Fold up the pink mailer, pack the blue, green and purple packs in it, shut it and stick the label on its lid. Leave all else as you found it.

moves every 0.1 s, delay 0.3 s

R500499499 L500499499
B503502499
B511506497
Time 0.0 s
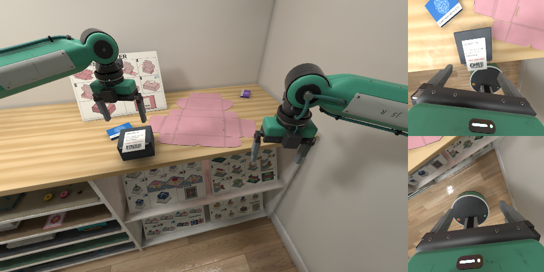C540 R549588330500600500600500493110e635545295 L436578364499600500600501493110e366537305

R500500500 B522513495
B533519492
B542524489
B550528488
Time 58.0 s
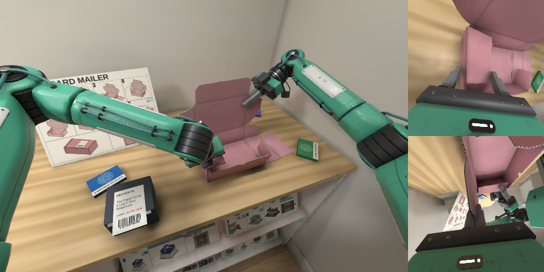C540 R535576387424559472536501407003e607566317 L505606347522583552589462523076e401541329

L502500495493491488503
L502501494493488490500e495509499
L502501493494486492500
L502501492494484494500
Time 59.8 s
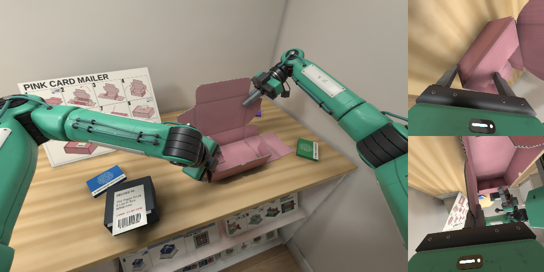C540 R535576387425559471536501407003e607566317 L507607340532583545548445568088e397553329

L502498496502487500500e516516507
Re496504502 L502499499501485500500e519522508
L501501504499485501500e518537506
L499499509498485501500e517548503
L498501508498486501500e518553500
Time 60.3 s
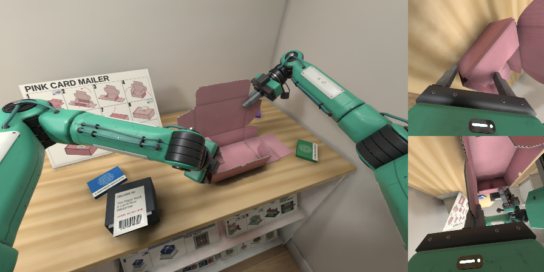C540 R535576387424559471536501407003e607566317 L507607339527582550539443573088e402559332

L499500507500491501500e512535499
L500501504500496501500
L499503502494497502500
L498507501487495503489
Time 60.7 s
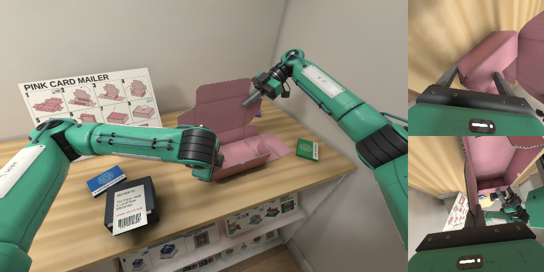C540 R535576388425559472536501407003e607566317 L507607342516585551525447581089e409577332

L498508499484496503500
L499508497483498504482
L499506496482501504500
L500506496483503504500
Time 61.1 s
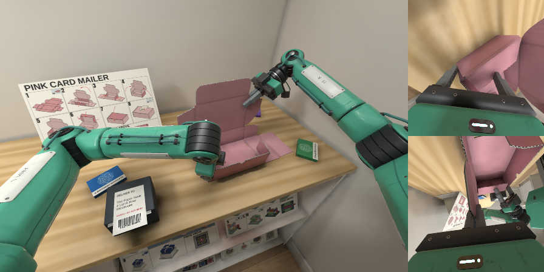C540 R535576388425559472536501407003e607566317 L506609342509591541522458588087e411579332

L499504496489503502500
hold
hold
L499500499500500500490
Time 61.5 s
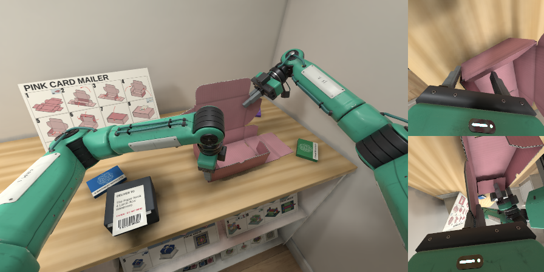C540 R535576387425559472536501407003e607566317 L506611341504598518526482595070e413580333

hold
hold
hold
L499500500499507501500
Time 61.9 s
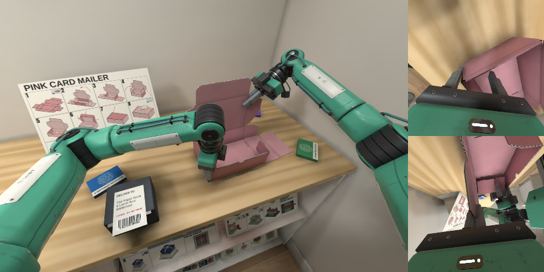C540 R535576388425559472536501407003e607566317 L506612341504599516527483595061e413580333

L498500499498514502495
L498500499498517502500e498493501
L499499499499518502496
L499499500501518504500
L499498500502518505495
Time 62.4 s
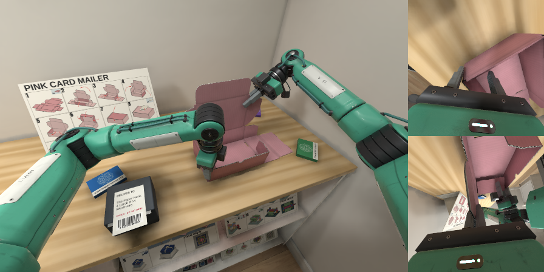C540 R535576388424559472535501406003e607566317 L506612340504599513539486591057e413579333

L499498500502517505500e501484503
L499498501503517505495e500477503
L498498503506516507500
L499498504509514507497
